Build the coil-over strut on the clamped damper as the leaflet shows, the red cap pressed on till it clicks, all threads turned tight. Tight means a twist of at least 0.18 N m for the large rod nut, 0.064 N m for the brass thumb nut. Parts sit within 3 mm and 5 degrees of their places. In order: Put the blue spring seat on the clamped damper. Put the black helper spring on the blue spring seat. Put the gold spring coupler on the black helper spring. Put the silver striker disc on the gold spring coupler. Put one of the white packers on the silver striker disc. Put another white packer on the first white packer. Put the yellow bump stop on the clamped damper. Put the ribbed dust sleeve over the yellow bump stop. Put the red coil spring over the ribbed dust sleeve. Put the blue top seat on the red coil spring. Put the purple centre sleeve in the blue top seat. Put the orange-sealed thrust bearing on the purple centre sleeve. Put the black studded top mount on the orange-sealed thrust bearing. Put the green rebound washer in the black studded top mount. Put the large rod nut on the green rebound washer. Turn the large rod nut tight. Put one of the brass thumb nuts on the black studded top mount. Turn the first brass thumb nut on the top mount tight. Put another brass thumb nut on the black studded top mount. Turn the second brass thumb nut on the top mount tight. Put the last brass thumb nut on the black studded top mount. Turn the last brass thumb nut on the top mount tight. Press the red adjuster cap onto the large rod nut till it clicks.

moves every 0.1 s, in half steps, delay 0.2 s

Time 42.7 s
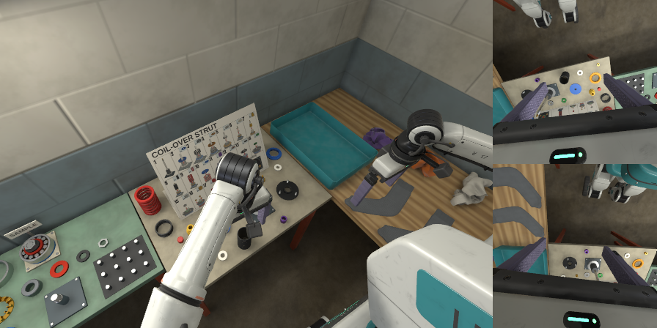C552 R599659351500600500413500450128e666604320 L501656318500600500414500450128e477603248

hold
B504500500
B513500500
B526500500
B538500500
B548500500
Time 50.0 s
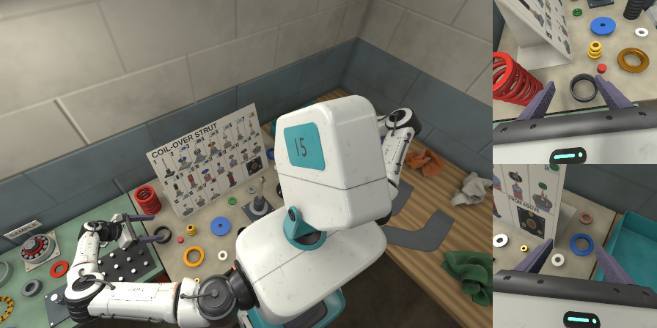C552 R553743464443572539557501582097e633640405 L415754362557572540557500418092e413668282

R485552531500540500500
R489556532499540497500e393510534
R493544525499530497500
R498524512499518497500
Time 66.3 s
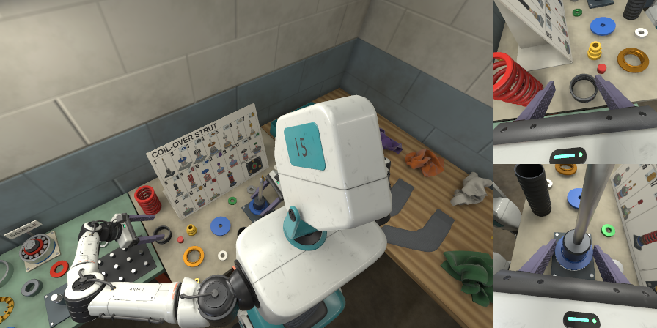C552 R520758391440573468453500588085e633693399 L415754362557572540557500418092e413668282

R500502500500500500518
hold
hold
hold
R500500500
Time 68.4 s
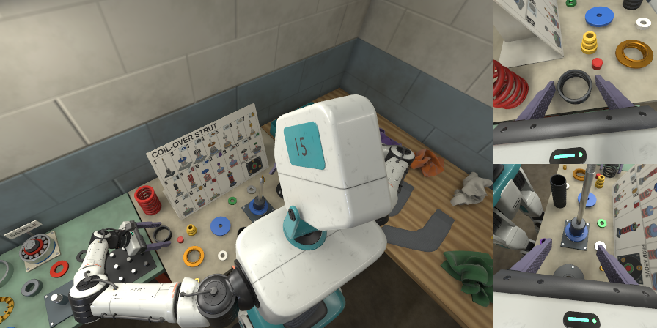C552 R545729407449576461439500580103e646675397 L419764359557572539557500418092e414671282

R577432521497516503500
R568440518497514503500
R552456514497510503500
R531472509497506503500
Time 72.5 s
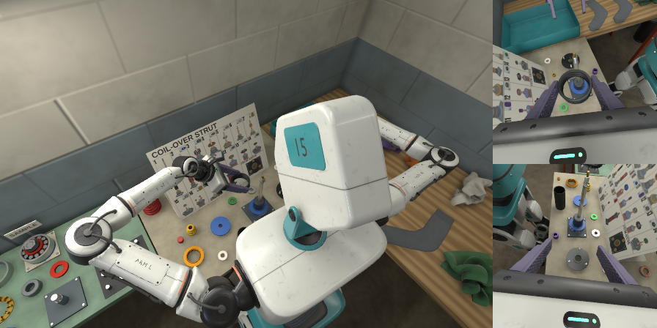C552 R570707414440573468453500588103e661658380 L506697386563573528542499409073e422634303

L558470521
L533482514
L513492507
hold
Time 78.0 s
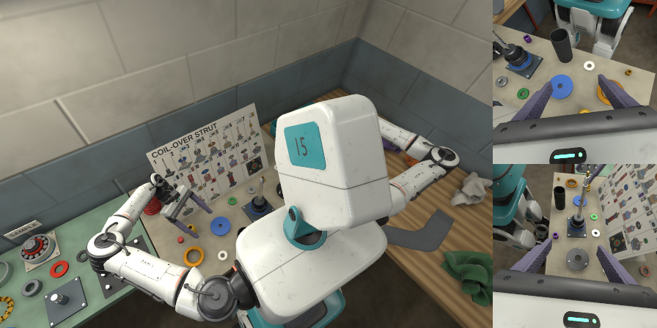C552 R570707414440573468453500588103e661657380 L463741358562573472458500409104e418664307

L469534462499524502500
L482528473500518500500
L488526479500514500500e503506510
L492528480499512502500
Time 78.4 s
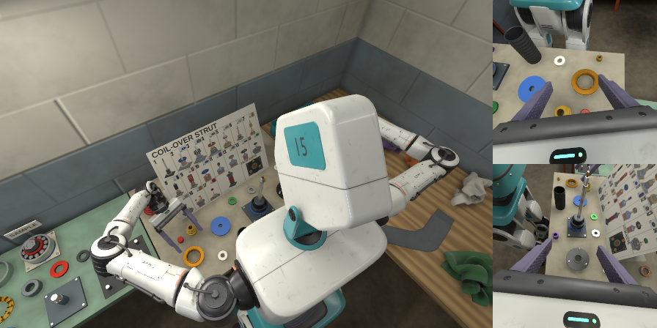C552 R570707414440573468453500588103e661657380 L452749345554572457438500422104e418668307

L494528481499512502500
L498518489498508499500
hold
L500500500
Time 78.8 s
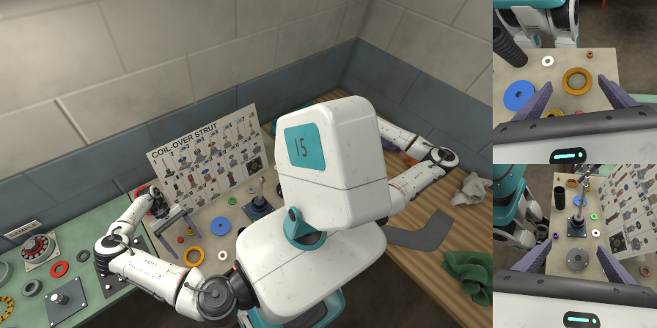C552 R570707414440573468453500588103e661658380 L450755341549572451430500429104e419670308

hold
hold
hold
L510510489
L523522476
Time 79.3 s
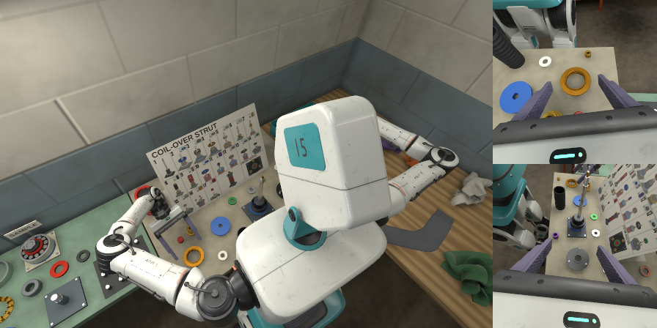C552 R570707414440573468453500588103e661658380 L450756340549572450429500429104e419670309

L526532473
L523534478502500501500
L514532486
L504526495
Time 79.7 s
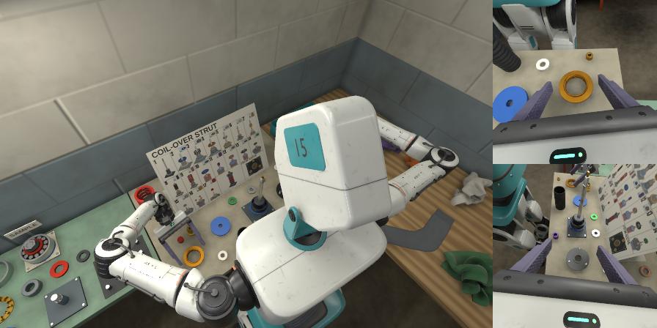C552 R570707414440573468453500588103e661658380 L454761336549572450429500429104e419672306

L500514500
L500504500
hold
hold
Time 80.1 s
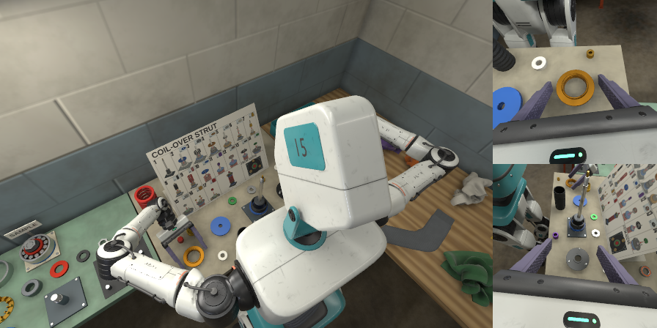C552 R570707414440573468453500588103e661658380 L455765334549572451429500429104e419674306

L500500500500500500470
hold
hold
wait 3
L500490500
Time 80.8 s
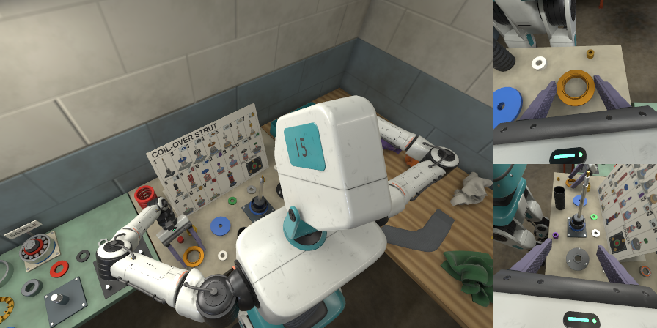C552 R570707414440573468453500588103e661658380 L455765334549572451429500429085e419674306

L500470500
L501460503
L503466503500498500500e494478492
L507466505498494499500e496478494
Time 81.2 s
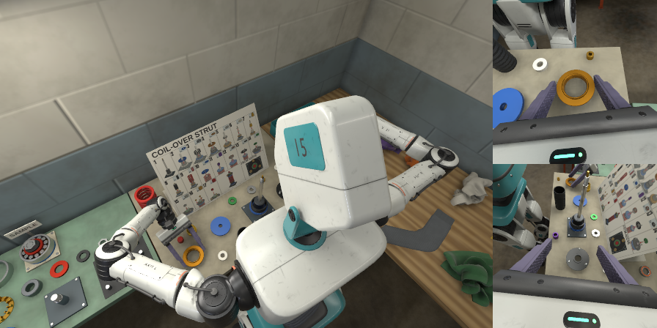C552 R570707414440573468453500588103e661658380 L455763334549572451429500429085e418673305

L510458508498490499500
L515442518500488500500
L525420532501482498500
L532410543499478497500
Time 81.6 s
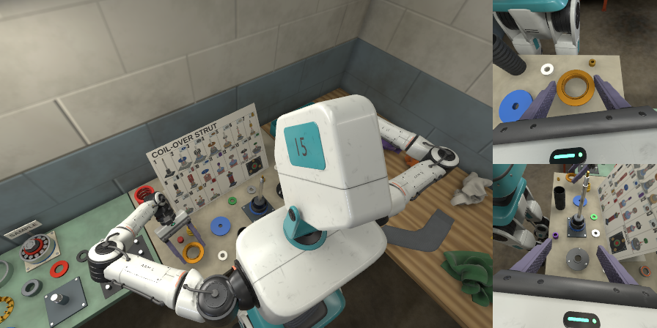C552 R570707414440573468453500588103e661658380 L457754336551572453432499426085e417668303

L540410550498478499500e499464504
L547416555498478499500e504462512
L554420557500478500500
L558426559501478498500
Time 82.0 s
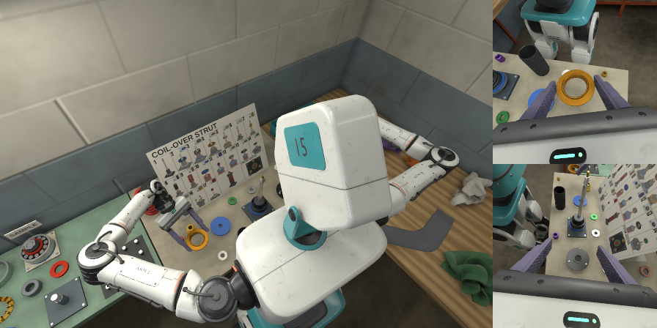C552 R570707414440573468453500588103e661658380 L463736344557572461444500417085e416661301

L562430560501476498500
L565436561501476498500
L571438563501478498500e515470531
L574442562500478500500e518468534
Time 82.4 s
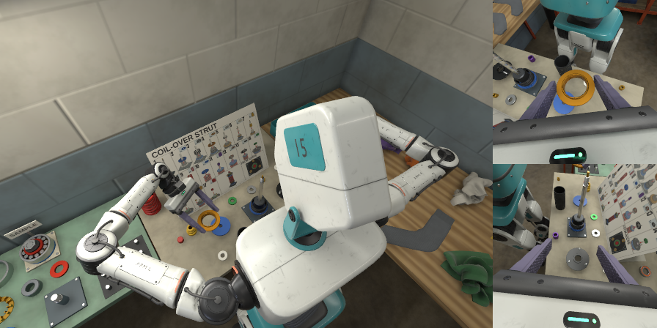C552 R570707414440573468453500588103e661658380 L476720357563572471459500409085e418655305

L576446561500476500500e518472532
L579450560501476498500e520474533
L579450560501478498500e525470536
L581454558500478500500e529470538
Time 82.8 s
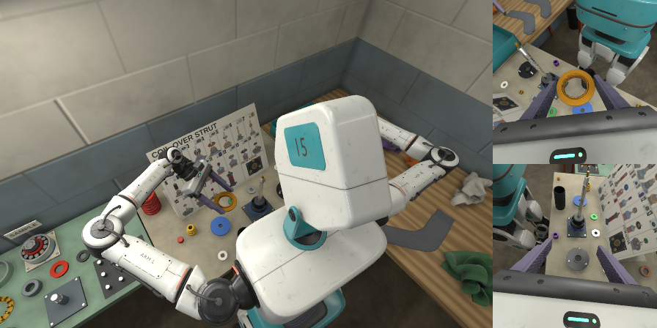C552 R570707414440573468453500588103e661658380 L492707371567572482475499403085e422648312

L583456559500476500500e533470539
L578460555503478499500e534472537
L570464548503482499500e533472533
L555482536501486498500
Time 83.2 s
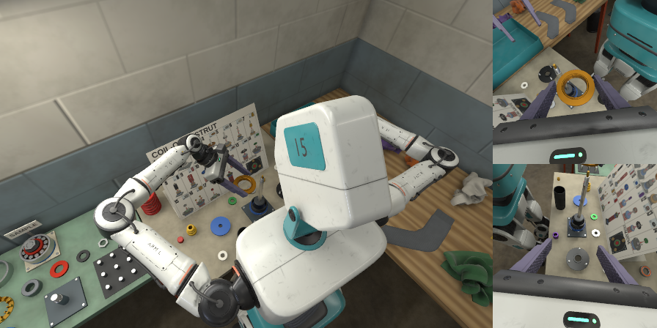C552 R570707414440573468453500588103e661658380 L510697383569572494492499400085e428641321

L534508523500490500500
L515540512
L503570503
L500592500501500498500
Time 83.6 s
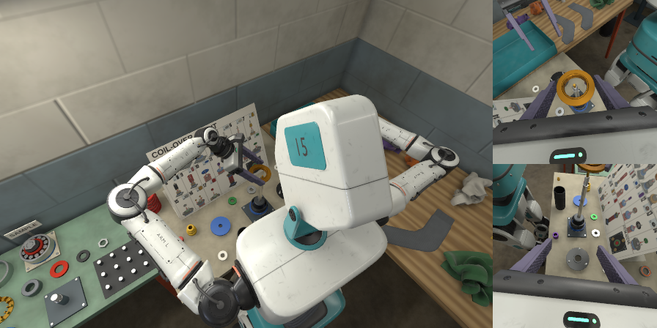C552 R570707414440573468453500588103e661658380 L522693392569572502503499400085e434638328

L500600500e498546512
L500600500
L500600500
L498598499
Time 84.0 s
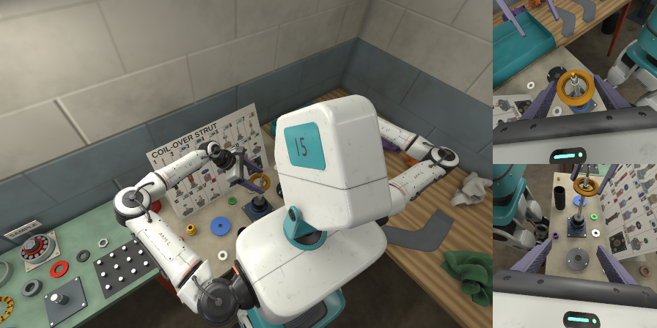C552 R570707414440573468453500588103e661658380 L523711392570572502503500400085e434647330

L498592499
L500576500
L503554499
L500530500
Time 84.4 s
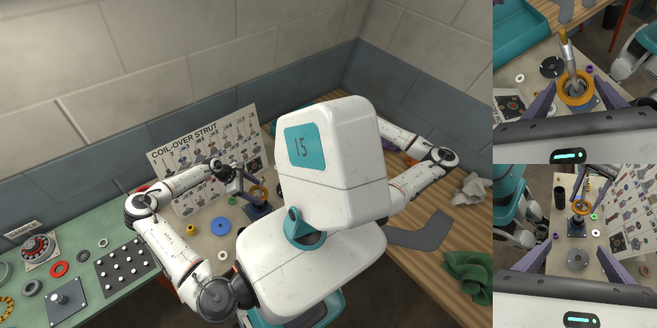C552 R570707414440573468453500588103e661658380 L522733392570572502503500400085e435659333

L498512499
hold
hold
hold
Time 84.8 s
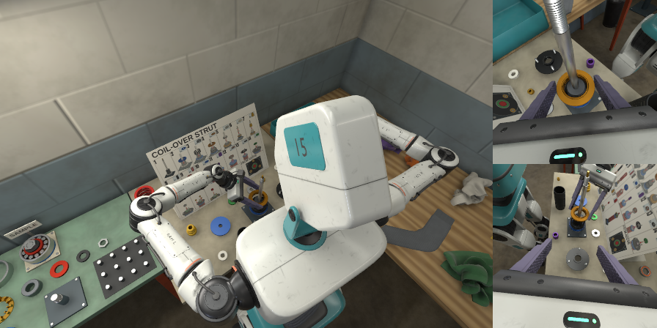C552 R570707414440573468453500588103e661658380 L523741392570572502504500400085e435664334

L502500501
L506502500
L511502500
L509506499
L504508499e506496506
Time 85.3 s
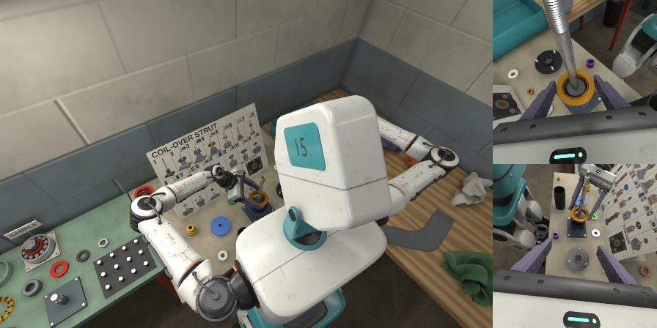C552 R570707414440573468453500588103e661658380 L523741392570572502504500400085e436664334

L502510501e506498506
L501510503e503504503
L500512500e499508497
L500512500
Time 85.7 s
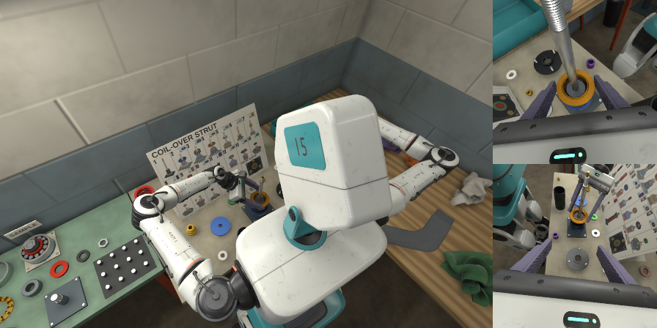C552 R570707414440573468453500588103e661658380 L524743392570572502503500400085e437664335

L500510500
L500512500
L500510500
L500510500
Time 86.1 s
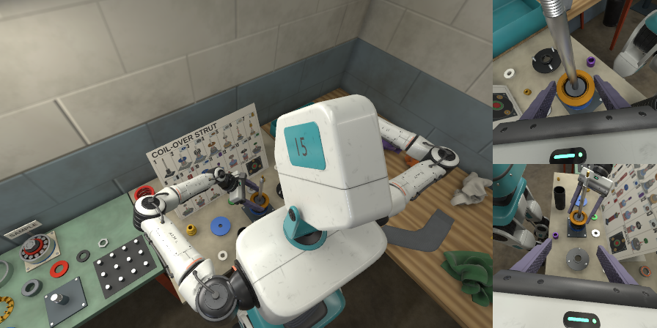C552 R570707414440573468453500588103e661657380 L524746392570572502504500400085e437666335

L500512500
L498512499
L500510500
L500510500
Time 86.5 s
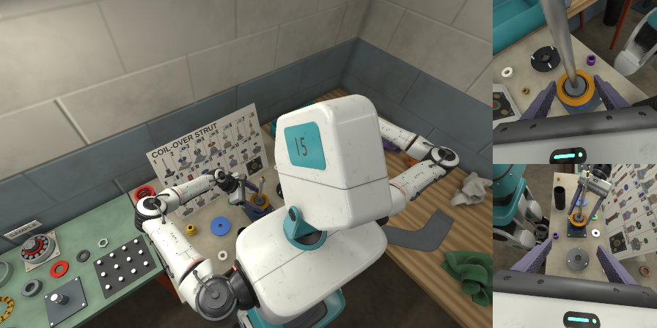C552 R570707414440573468453500588103e661657380 L524748392570572502504500400085e438668335

L501508498
hold
hold
hold
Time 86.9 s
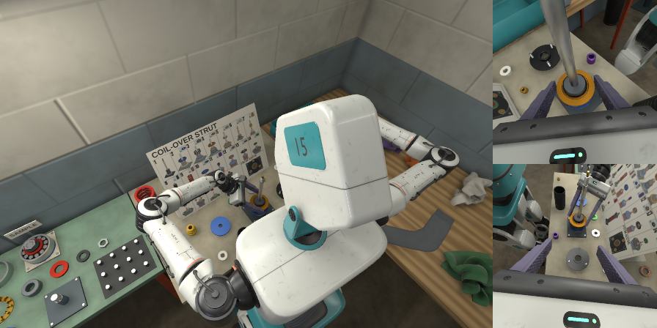C552 R570707414440573468453500588103e661657380 L524750392570572503504500400085e438669335

R500500500500500500460 L500500500500500500517
hold
hold
hold
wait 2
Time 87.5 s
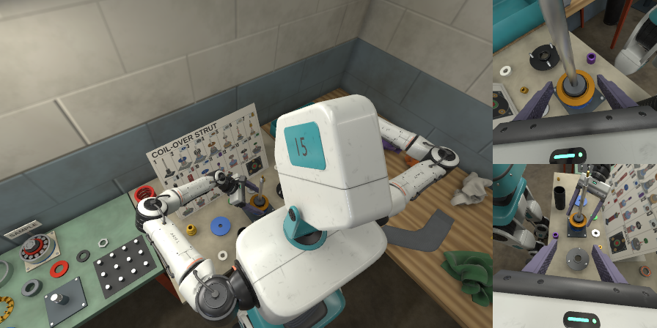C552 R570707414440573468453500588068e661657380 L524750392569572503504500400102e438669335

hold
R487510502501498498500 L489490500
R470526506 L475474500
R449542512502500494500 L465464498
R433556515505500493500 L463464496500498500500
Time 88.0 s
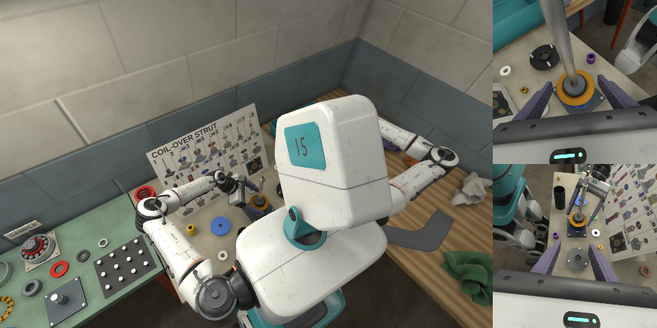C552 R569708414440573468453500588063e661658381 L524749392569572503504500400102e437669335

R423564515505500493500 L472470494500496500500
R422566517505500493500 L480476495500496500500
R421564521505502493500e440544551 L480476491500496500500
R421562519504504495500 L474472484500494500500
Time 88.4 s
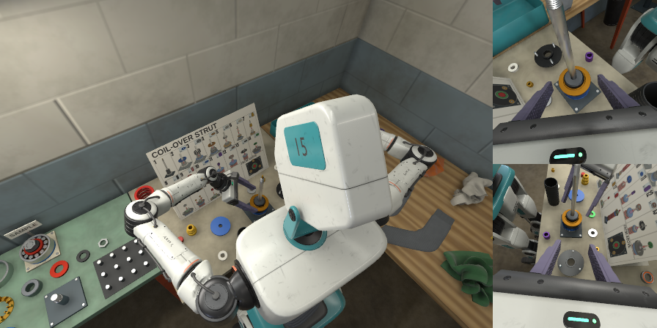C552 R556719417444577469452501588063e653668391 L516742391569572504505500400102e432664330

R431554516503506497500 L462462474500492500500
R447544513503508497500 L454452463498490499500
R466532507503510499500 L448444448498490499500e457458423
R477522500502512501500 L446442436500490500500e458454409
